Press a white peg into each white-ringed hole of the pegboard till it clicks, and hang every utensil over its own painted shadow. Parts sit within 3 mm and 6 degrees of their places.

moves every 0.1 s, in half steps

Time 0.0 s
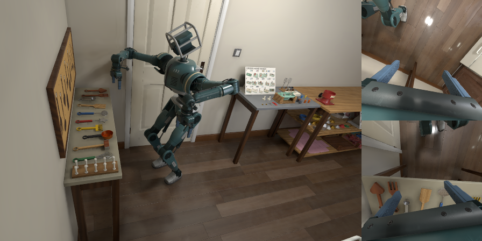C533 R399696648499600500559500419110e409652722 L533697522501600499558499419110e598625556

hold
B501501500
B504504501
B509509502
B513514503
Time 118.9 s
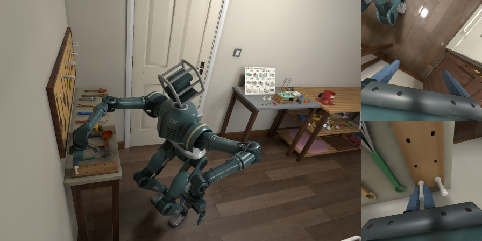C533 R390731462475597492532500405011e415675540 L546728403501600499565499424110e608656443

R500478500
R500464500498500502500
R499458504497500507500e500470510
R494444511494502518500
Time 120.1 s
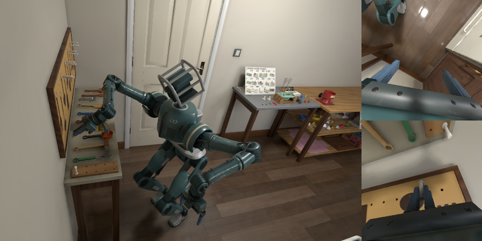C533 R387689478424561479527500404011e415649564 L546728403501600499565499424110e608656443

R513384524486500552500e522456526
R518384525484498552500e521458524
R520386526484498552500e522462528
R523388532484498552500e521464532
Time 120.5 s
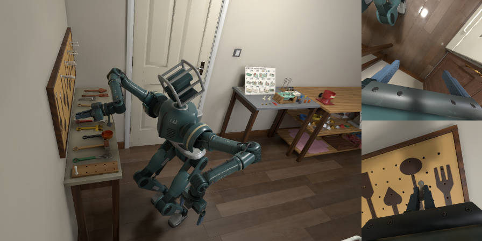C533 R390662484406521473528499404011e419640570 L546728403501600499565499424110e608656443

R522390534486496550500e520470537
R513400534487494546500e515476542
R500414531488496539500e508486539
R483436518491496533500e502496528
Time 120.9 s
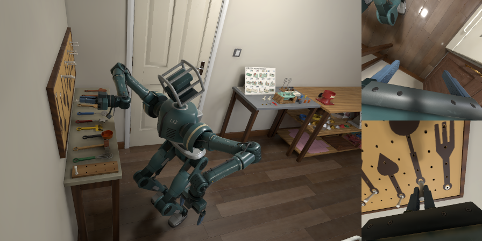C533 R394643491405490469531500405011e422635578 L546728403501600499565499424110e608656443

R468456505493498524500
R462478494495498513500
R465492491
R480498492500500502500
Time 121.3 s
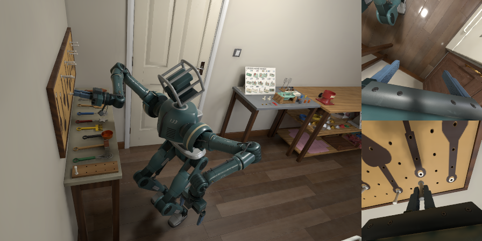C533 R387635491408475469532500405011e421637581 L546728403501600499565499424110e608656443

R493500497
hold
hold
hold
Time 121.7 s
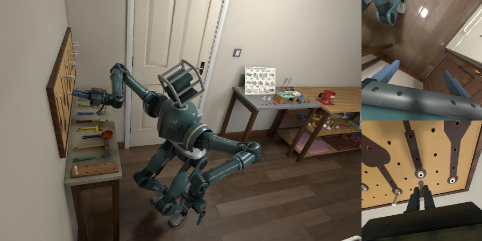C533 R386635491408474469532500405011e421637580 L546728403501600499565499424110e608656443

hold
R487502495
R475502489
R473502487502500498500
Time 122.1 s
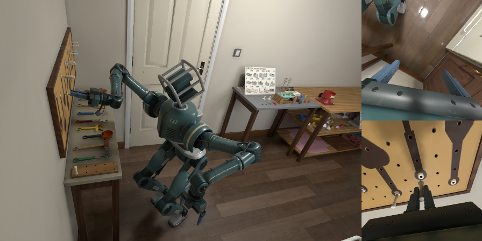C533 R383635490408474469532500405011e420638580 L546728403501600499565499424110e608656443

R482500492
R489500494500500500500e504498497
R489500496
R491498496
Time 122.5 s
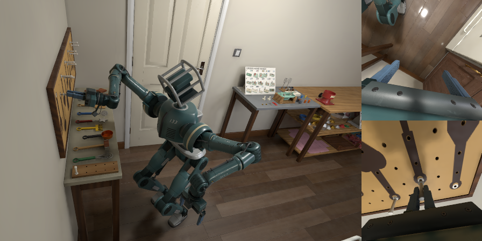C533 R380635488408475469532500405011e420638579 L546728403501600499565499424110e608656443

R491500498
R493500497
R494500499
hold
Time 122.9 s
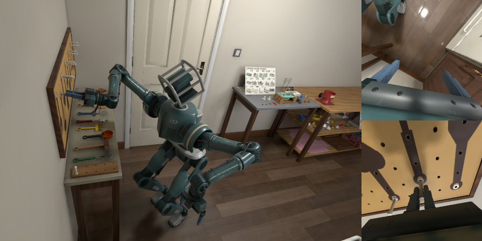C533 R379635488408475469532500405011e420638579 L546728403501600499565499424110e608656443

hold
R485502497
R476504495
R472504492
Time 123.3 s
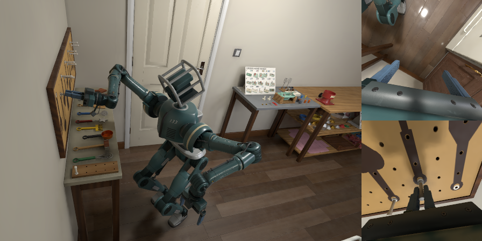C533 R378635488408474469532500405011e420639578 L546728404500600499565499424110e608656443

R465506491
R461508490
R459508490
hold
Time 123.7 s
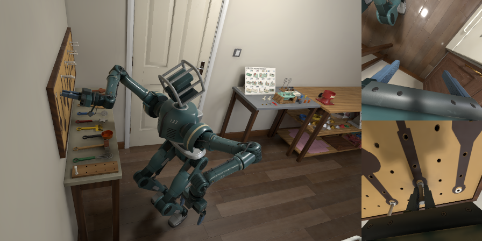C533 R375635487409474469532500405012e419640577 L546728404500600499565499424110e608656443

R474506495
R488504501e504494501
R501502504
R505502505
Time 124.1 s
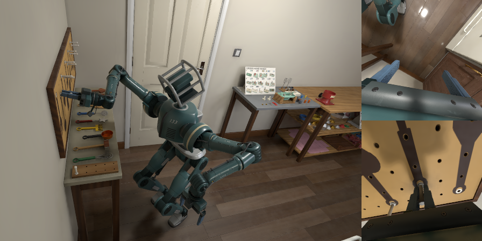C533 R375635487408474469532500405011e419639578 L546728403501600499565499424110e608656443

hold
hold
R500500502500500500517
R498500502
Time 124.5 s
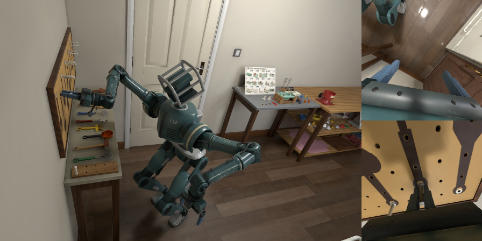C533 R375635487408475469532501405012e419639578 L546728403501600499565499424110e608656443

hold
hold
hold
hold
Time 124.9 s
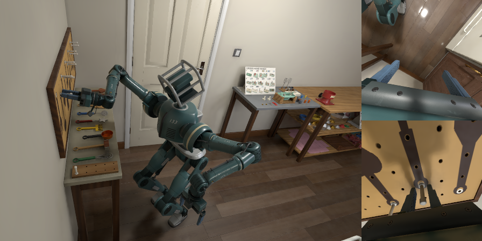C533 R375635487408475469532501405028e419639578 L546728403501600499565499424110e608656443

hold
hold
R511510504
R524524507
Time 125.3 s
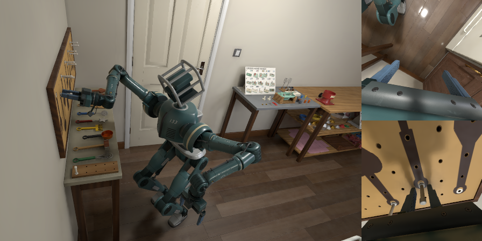C533 R376636487408475469532501405028e419639578 L546728403501600499565499424110e608656443

R539540512501502496500
R550554514502502491500e501498494
R546566503506502482500e503498483
R532574485510504471500e499502467
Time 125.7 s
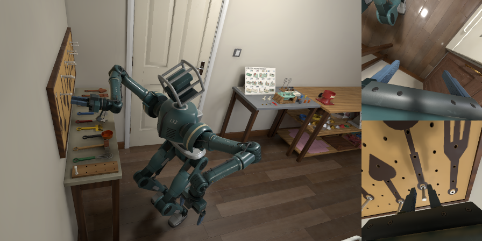C533 R385646489407481469531501405028e419639577 L546728403501600499565499424110e608656443

R514582460512506459500e497510447
R504588442514506452500e499514435
R505594436516504448500e500520433
R511596436515504446500e501526434
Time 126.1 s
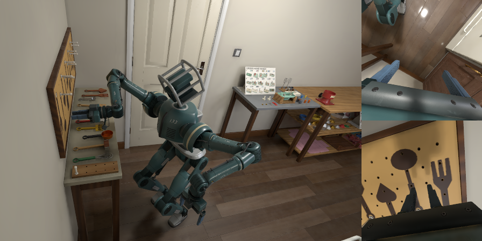C533 R387664479405515473528500404028e419642565 L546728403501600499565499424110e608656443

R516596441515502446500e499530439
R521596446515500446500e498534443
R522592450515500446500e499536447
R522590450515498446500
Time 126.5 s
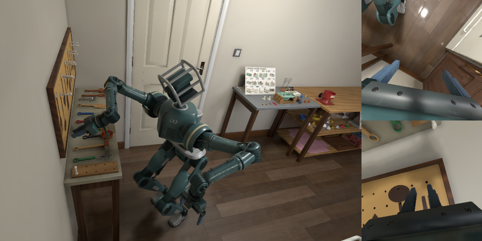C533 R390684467418553478526500404028e419649552 L546728403501600499565499424110e608656443

R518586449515498446500
R514584450515496446500
R506580452516494448500
R503578456514494448500
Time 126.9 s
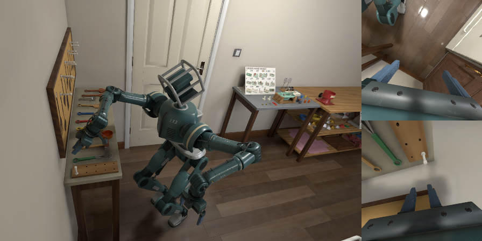C533 R393702457446583484529501404028e420660540 L546728403501600499565499424110e608656443

R502572469513496454500
R502564481512496461500
R502552491509496474500
R501540496505498485500
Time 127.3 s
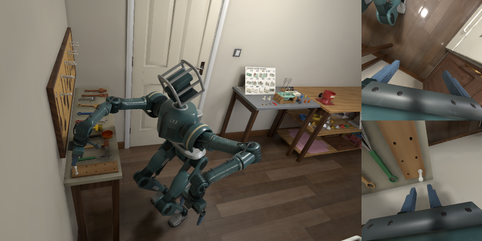C533 R394716452472596491532500405028e424671530 L546728403501600499565499424110e608656443

R500522500
R500506500500500498500
R498498500
hold
